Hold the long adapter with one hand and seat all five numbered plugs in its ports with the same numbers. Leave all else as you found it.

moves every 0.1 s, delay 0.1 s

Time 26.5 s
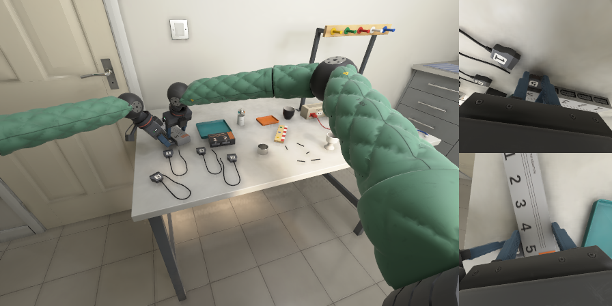C536 R437616451473592530573499568064e568538391 L431619433534590528432503573026e350553307

R494499493 L508499504
R494499493 L507499503
L505498502
R494499494 L504498501
R496499495 L502498499501500499500
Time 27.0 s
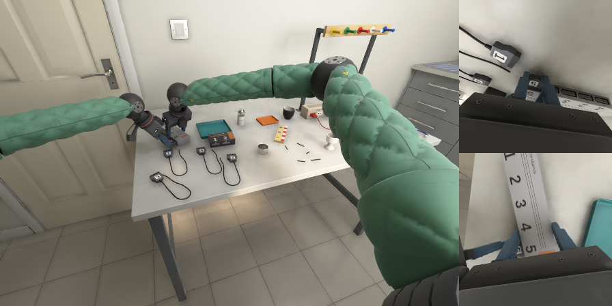C536 R437616450474591531574499568064e568538391 L431619434535589528431504573026e351554308

R497499496499500501500 L500498497
L498498496501501500500
L497498496
hold
L499498497
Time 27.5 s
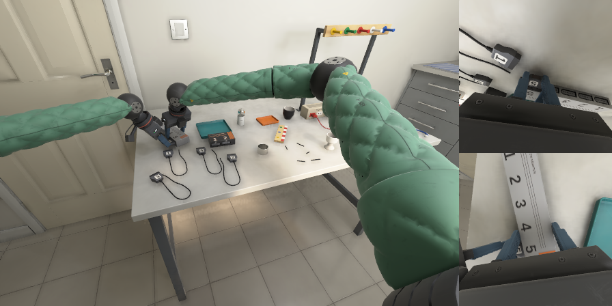C536 R436616450473591530574500567064e568539391 L431619433535589529431504572026e350554307

hold
R500498500
hold
hold
R500498500500500500517 L499498498500501500510
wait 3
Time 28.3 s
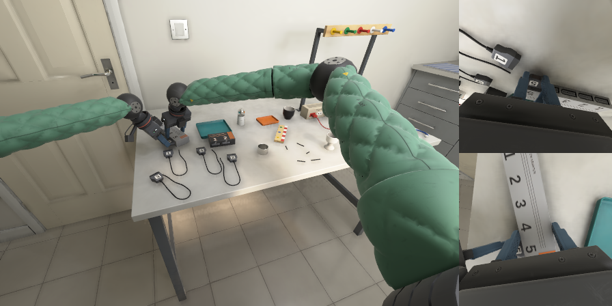C536 R436616450472592529574501567075e568539391 L430619433535589528431504573032e349554307

hold
hold
L497493497
L493483493e499496499
R500492498 L489475487501498500500
R500480498e493497501 L485472480500496500500
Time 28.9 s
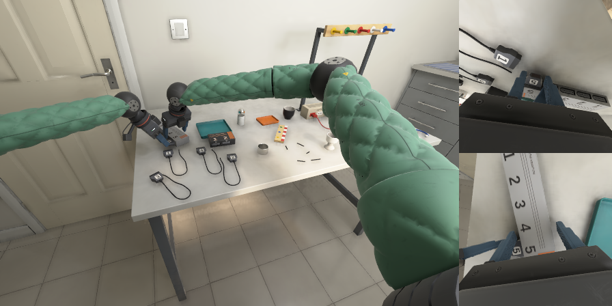C536 R436616450472592529574500568081e568539390 L429616432535589528432504573036e348551305

R508471503e499492500 L493478479499492501500
R522472510e510494498 L511491486499486501500
R526479522 L525501493499482502503
R514485533 L529502497498482502500
R497489534 L527501496498482501508
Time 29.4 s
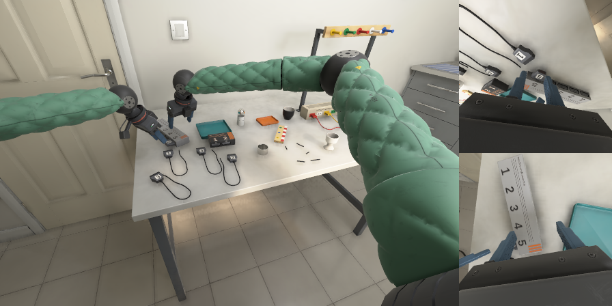C536 R443605455472591530574500568081e574535390 L431609425527590534418503558036e345542302

R484492524 L526502494499482501500
R480493514 L527500493499481501504
R486495507501500500500 L527500492498481501500
R492496503 L530500492498481501500e528492522
L528501493498482501500e529491521
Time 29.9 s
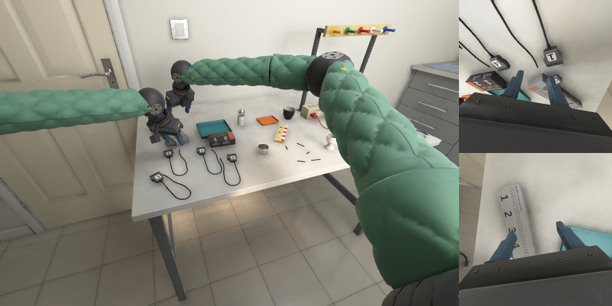C536 R438601467473592529574501568081e565536391 L446610422512592538403502525048e355535309

L527501494498482501500e529496521
R499499498 L527501493498481501500e530499521
L526500493498482501500
L525501493498483500500
L522501494499485500500
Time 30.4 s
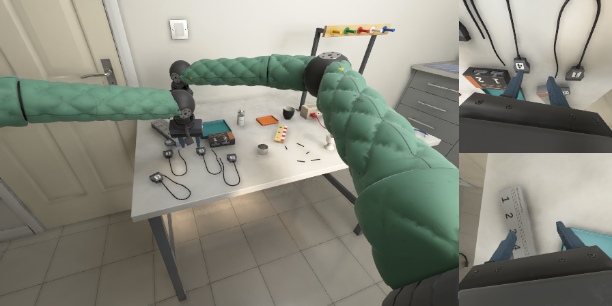C536 R437602468472591529574500568081e563536391 L461612419497593536400501491048e369529319

L519500495499488500500
L514499495499491500500
L508499496499494500500
L503499498500497500500
hold
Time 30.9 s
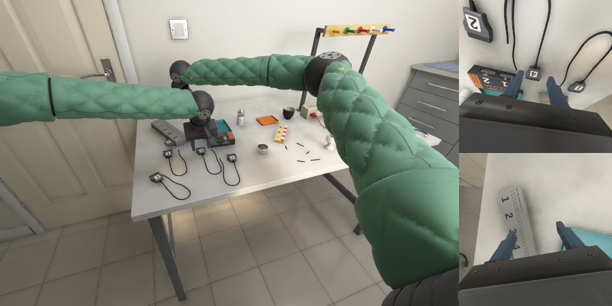C536 R437601468472591529574500568081e563536391 L470613417490594533405500470048e378528324

hold
L500498498
hold
hold
L500506500500499500493e506508505
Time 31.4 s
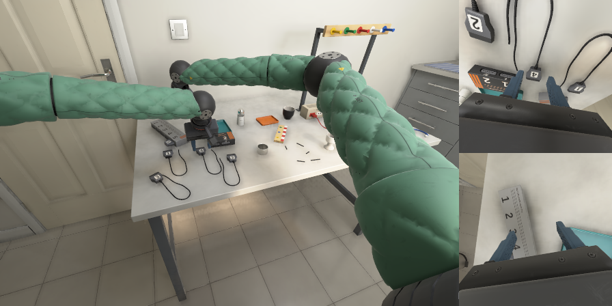C536 R437601468472591529574500568081e563536391 L470613417490594533405500470048e378528324

L500514501500498500491
L500517502
L499514502
L499510501500500500500
L500506500
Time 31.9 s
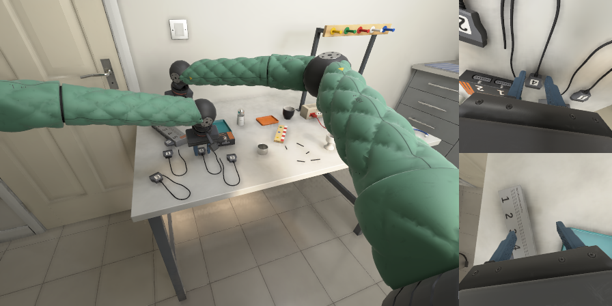C536 R437602468472591529574500568081e563536391 L470620418489594533405500468039e380531325

L500502499
hold
L499499499500500500461
hold
hold
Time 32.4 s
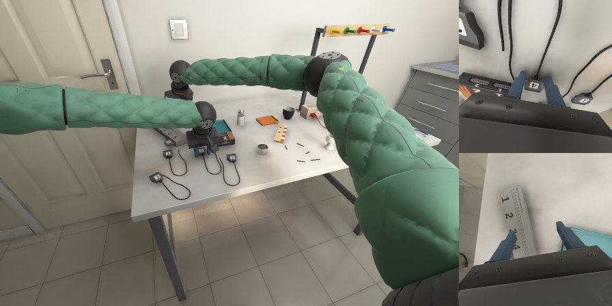C536 R437601468472591529574500568081e563536391 L470622418489594532405500468036e380533326

hold
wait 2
L500486498
L498474499e501492499
L490467501500505500500e494490495
L481467503500511500500e484494490
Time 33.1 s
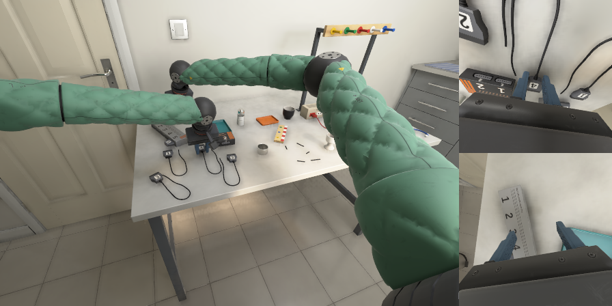C536 R437602467472591529574500568081e563536390 L470617418489594532405500468027e380530325

L472477504500515500500e478502488
L467489506499517500500e476510488
L466494507499518500500e476514488
L468495506500518500500e477515488
L468495505500518500500e478516488
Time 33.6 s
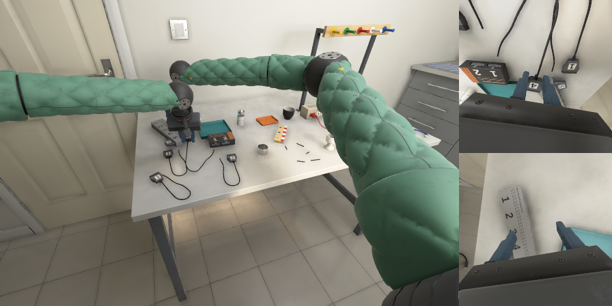C536 R437602468472591529574500568081e563536391 L455607422498594533400500495027e367528317

L467495505500518500500e480516489
L467497505500518500500e482517490
R500499497 L467497505500518500500e484518491
R499501490 L466498505500519500500e485519491
R499503480500500500503 L467499505500518500500
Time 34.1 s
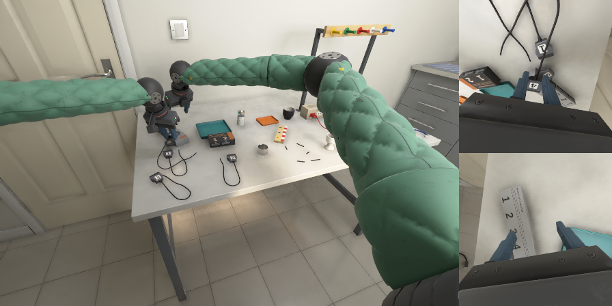C536 R437602467472591529574500568081e564536391 L438606425509594532404500530027e355533309

R498505472 L467499505500518500500
R498506468e502502500 L468499505500518500500
R498506470500500501500e500504501 L468501504500517500500
R498504475e499505501 L471501504500516500500
R499504483e497506501 L477502503500513500500
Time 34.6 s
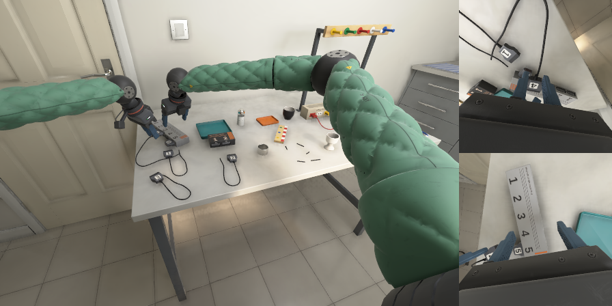C536 R436605454472591530574501568084e569535390 L420606428520594526420500560027e347541303

R499501490 L481500502500510501500
R500499495 L487499501500506501500
L493499500500503500500
R500498498 L497499499500502500500
hold
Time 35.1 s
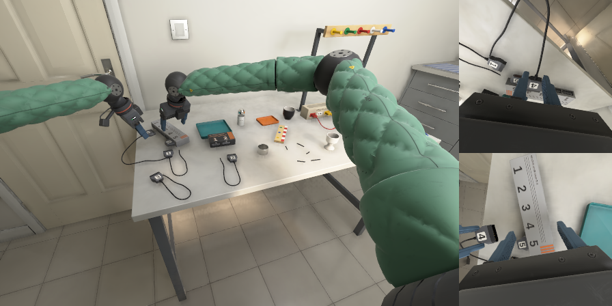C536 R436607449471591530574501568084e570534390 L411607430523595522431500572027e345544302

R500498499500499500500
R500498499
hold
hold
hold
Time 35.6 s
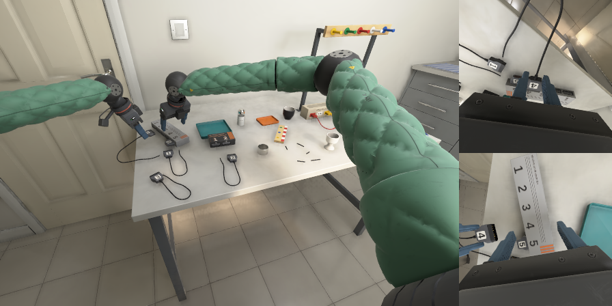C536 R436606449471591529573501568084e570535390 L411607430523595522432500573027e345544302

hold
L501498499
hold
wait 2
R500506499500501499496 L501508500
R500514500500501498493 L503518503501500499500
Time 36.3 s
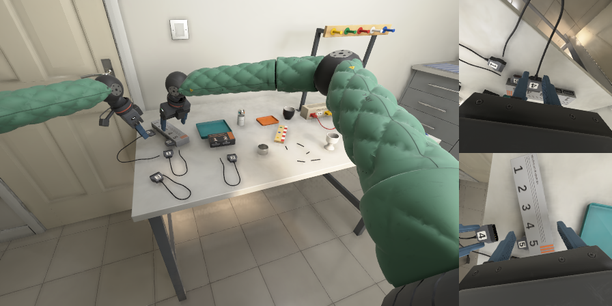C536 R436606449471591529573501568084e570535390 L411607430523595522432500573027e345544302

R500519500 L509524508e513520514
R499517499 L513522513e519518519
R500512499 L516516514e521515519
R500508498 L516510512e521514519
R500503498 L511504509e518511516
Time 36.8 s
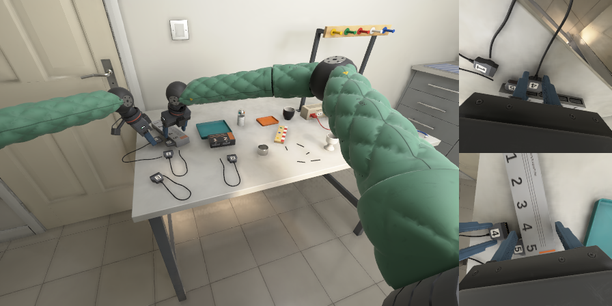C536 R436616449473592529574500568077e568538390 L417619435524594522432500573027e351551308

L507500505e514507512
L502499501
hold
R500499499500500500460 L500499499
R500499499500500500460
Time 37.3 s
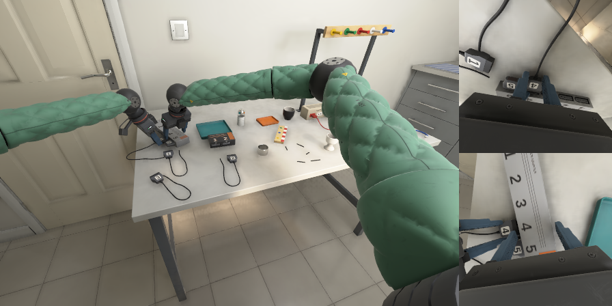C536 R436617449473592529574500568077e568539391 L420621438524594523432500573027e354552311

R500498499500500500460
R499498498500500500460
R499498498500500500490
R500498498500500500490
R500498499500500500490
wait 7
L502497499500501499500
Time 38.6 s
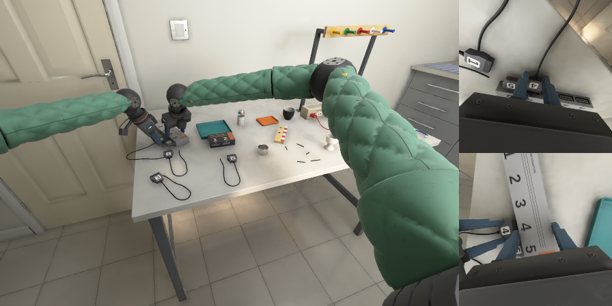C536 R436617449473592529574500568065e568539391 L420621438524594523432500573027e354552311

L503497500
L503497501
L503498502
L503498502
L503498502
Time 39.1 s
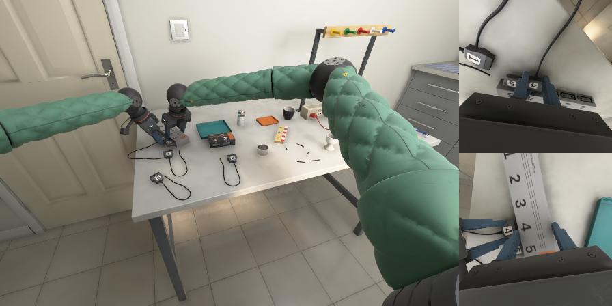C536 R436617450473592529574500568065e568539391 L421620440525594522432501574027e355552312

L503498502
hold
hold
L501498499
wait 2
R497498496 L502498501501501499500
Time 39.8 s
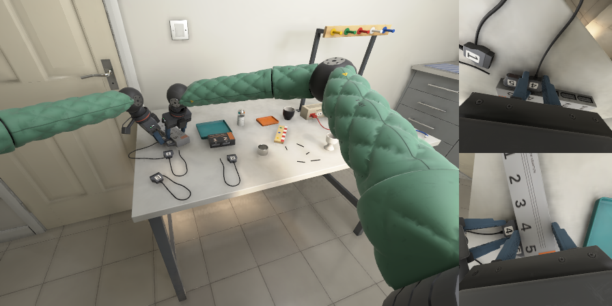C536 R437617450473592530574500567065e568539391 L422620440525594522432501574027e356552313

R496498495 L504498503
R495498494 L505498504
R494498494499499502500 L507498504501500499500
R494499493 L507498504502500498500
R494499493 L506498503
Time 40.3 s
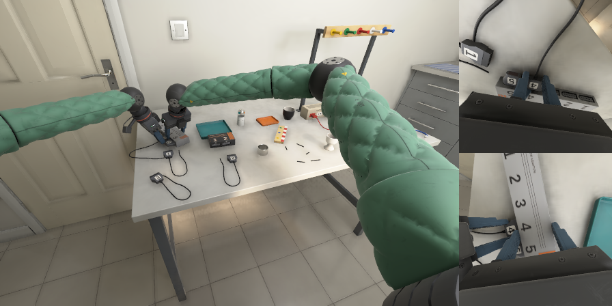C536 R436617450474592530575499567065e568539391 L423621441525594521433501574027e357553314

hold
R495499494 L504498501
R496498495 L502498499501500499500
R497498496499498501500 L500498497501500500500
R498498497 L498498496
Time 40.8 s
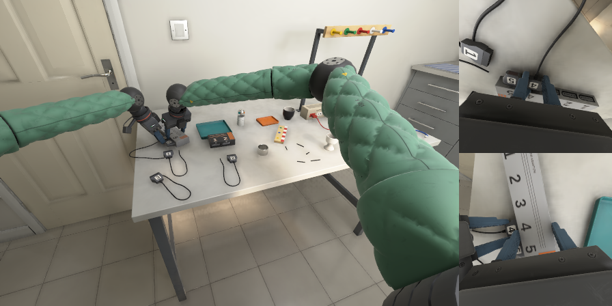C536 R436617449473592530574500567065e568539391 L423620441526594521433502574027e357553313

R499498498500499500500 L498498496
hold
hold
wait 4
L499498498500501501510
L499498498500501501509
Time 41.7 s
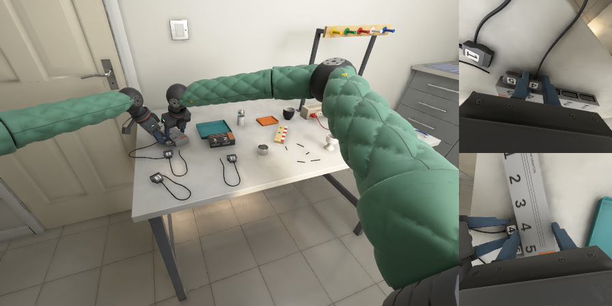C536 R436617449473592529574500568065e568539391 L422620441526594522433501574027e356553313

hold
L499498498
L497492497500500500500
L495482495e502496501
R500498499500500500515 L490474488500499500500e494492494
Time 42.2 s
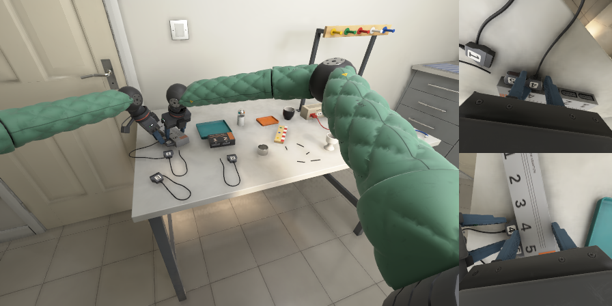C536 R436617449473592529574500568065e568539391 L422618440526594522433501574036e356553312

L483471479500497500500e484491485
L486477475501493499500e482492484
L497489475501487499500e486493486
R497496502 L508499478501483499500
R493490508 L510500480501482499500
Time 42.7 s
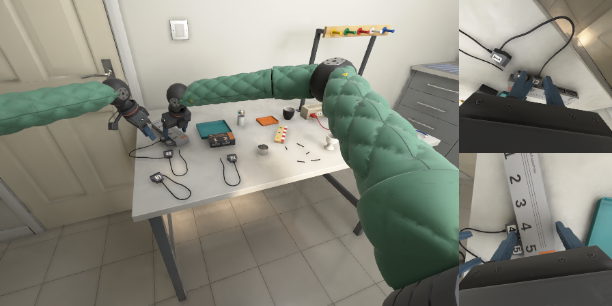C536 R436616450473592529574500568080e569539391 L418608430523594527423501564036e347544304

R484488516501500500500 L510500479501482499500
R475492524e459506504 L510500478502482499500
R472497528 L509501477502482499505
R475498525501500500500 L509500477501482499500e499491497
R483499518 L510500478501482500509
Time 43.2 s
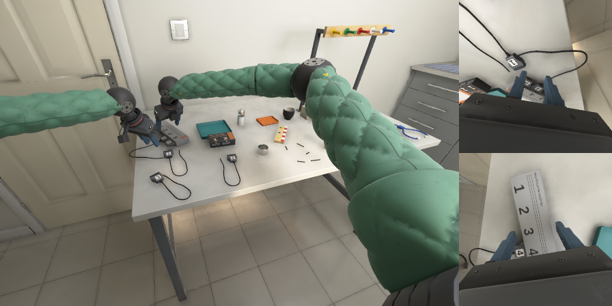C536 R425614461473592529574500568080e556540392 L423610418514592536406501534041e342538298

R490497511 L510499478501482500500
R495497505 L510499478502482500503
R498498501 L509500478502482500500
L509501478501482500500
L509501478501482500500e506496506
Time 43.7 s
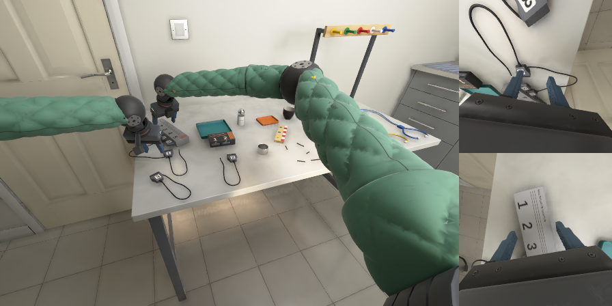C536 R421613466473591530573500568080e548541392 L428610407500591541400500500048e341532296

L510500477501482500500
R500498499 L510500476501481501500
L510501476501481501500
L509500478502482501500
L509500477502482501500e510499510
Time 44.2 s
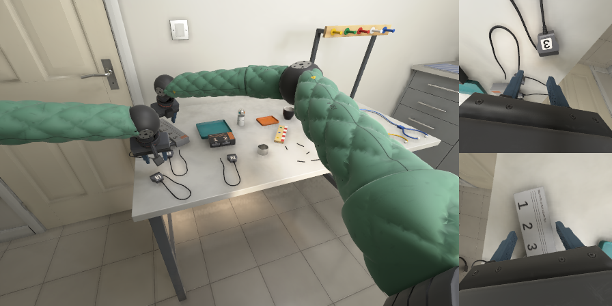C536 R421614466473591530573500568080e548542392 L433611395485590541406500466048e344529298

L509500477501482501500e511499511
L509500477501483501500e512501512
L508501478501484501500e510503511
L507501481501485501500e508505510
L506500484500488500500e509503509
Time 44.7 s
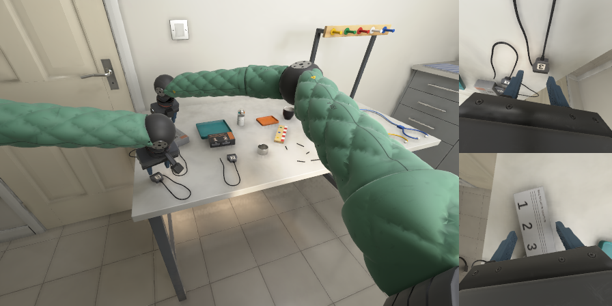C536 R421613466473591530573500568080e548542392 L438612383471588537422500438048e349527302

L504499488500492500500e506502506
L502499492500495501500e504504505
L502499495500497500500e502507504
hold
hold
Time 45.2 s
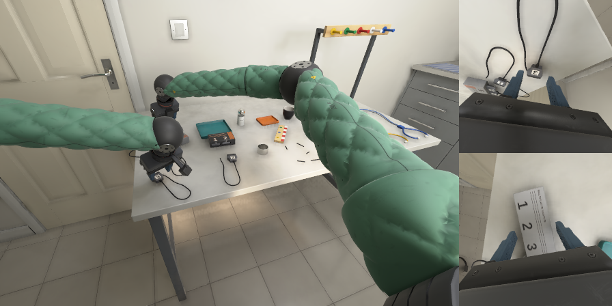C536 R421613466473591530573500568080e548542392 L440612379467588533430500429048e352526305

hold
R500503499500500500497 L499507500500500500493
R500507499500500501496 L498514501500500500491
R500506499 L497516501
R500503499 L497515501
L498511500
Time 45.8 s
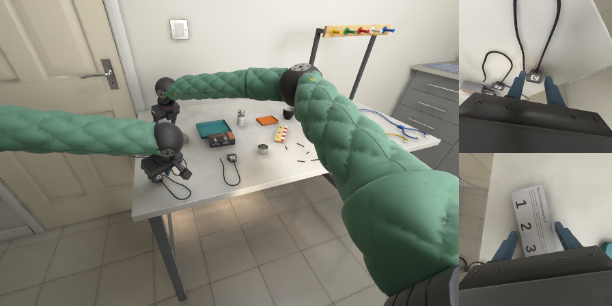C536 R421616466472591530573500568076e548543392 L439617380466588533430500429039e351530305

L499506500
hold
hold
R500499499500500500460 L500500499500499500461
R500499499500500500460 L500500499
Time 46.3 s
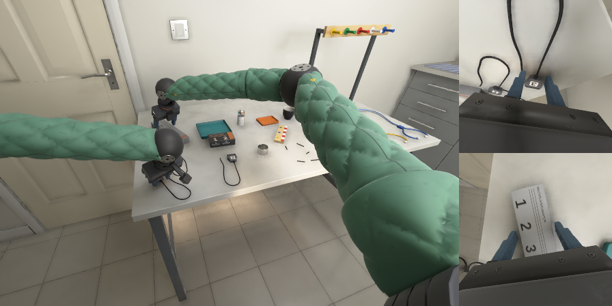C536 R421616466472591530573500568076e548543392 L438621380467588533430500429039e351532306

R500498499500500500460
R500498499500500500460 Le502501502
R500498498500500500490
R500498498500500500490
R500498499500500500490
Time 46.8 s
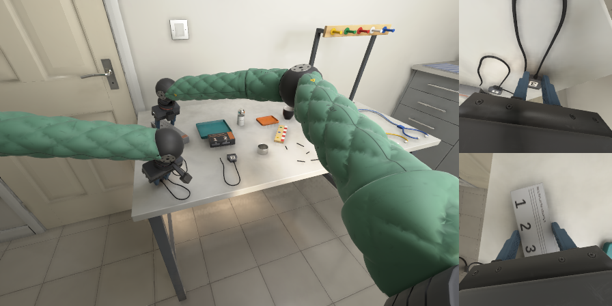C536 R421617466472591530573501568065e548543392 L438621380466588533430500428026e352531306

hold
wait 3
L499489499
L498477500500501500500
L495468507500506500500
L492468514500511500500e493488490
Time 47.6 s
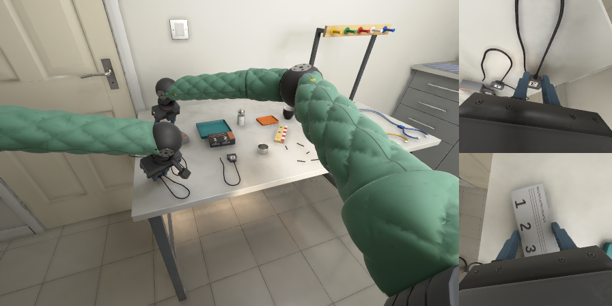C536 R421617466472591530573501568065e548543392 L438615381467588534429500430026e351529305

L488479520500515500500e490494489
L486490523500518500500e489503490
L486497524500518500500e488509491
L485497524500519500500e489511492
L486497523500519500500e490511493
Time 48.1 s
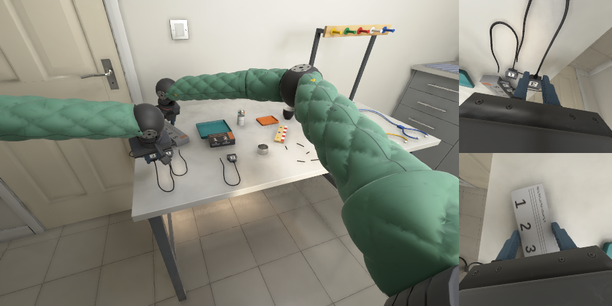C536 R421617466472591530573501568065e548544392 L431608393478589541411499454026e346525298

L486497523500518500500e492509494
L487498523501518499500e493510495
L487499523501518499500
L486500523500518500500
L486500523500519500500
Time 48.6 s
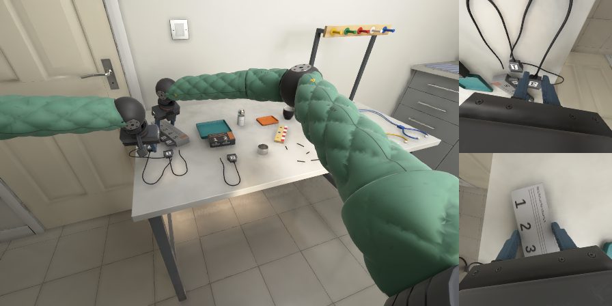C536 R421617466472591530573501568065e548544392 L424608406494589546401500487026e341528294

L487500523500519500500
L487501523500518500500
L486501523501518500500e501515505
L486501523501519500500
L486502522500519500500
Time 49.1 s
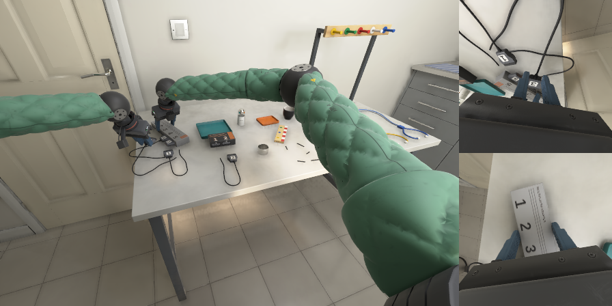C536 R421617466472591530573501568065e549543392 L416609419510589545403500522026e339534293

L487504521500518500500
L487503522500518500500
L487504522501518500500
L487505521501518500500
L488506521500518501500e517524521
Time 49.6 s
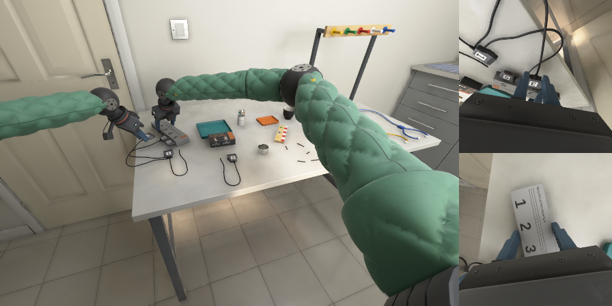C536 R421617466472591530573501568065e549543392 L409612432525589539416500554026e340544296

L494508522500515501500e522521525
L502511523501511500500
L510512520501506500500
L516510517
L514507511
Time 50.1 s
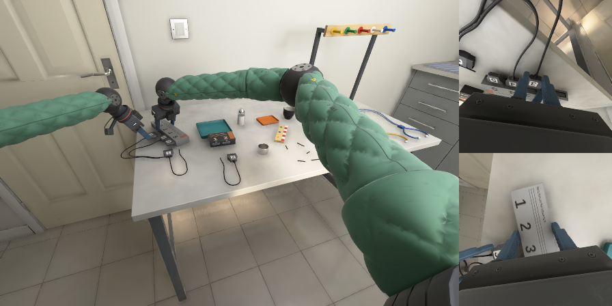C536 R421616466472591530573501568065e549543392 L409617444532589532429500571026e348553305

L508502506
L504499502
R500498498
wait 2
L500498499
hold
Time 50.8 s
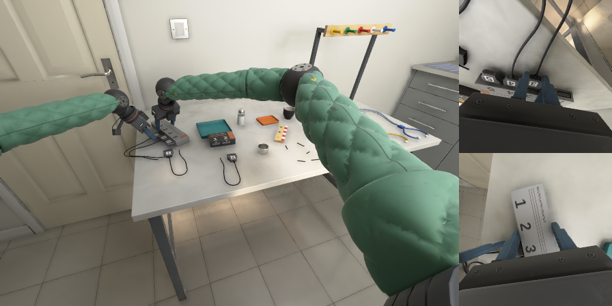C536 R421616466472591530573501568065e549543392 L412619446532589533429500571026e352555309

R500498499
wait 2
L502498500500501500500
L503497501500501499500
L504497502
L503498502
L504498502
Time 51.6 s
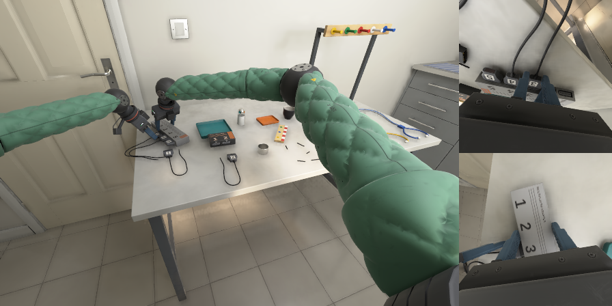C536 R421616466472591530573501568065e549543392 L413619447533589532430500571026e353555310

L504498502
L503498502500500500500
Le509504509
R498498497500500500500
L502498500
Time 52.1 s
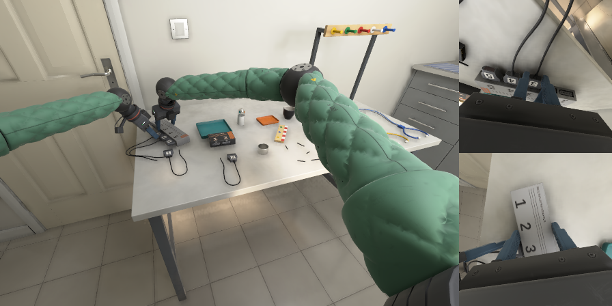C536 R421616466472591530574500568065e549543392 L414619448533589531430501572026e355554311

hold
hold
R498498496 L504498501501499500500
R497498495 L505498502
R496498495499500501500 L507498504502499499500
R494499494 L508498505
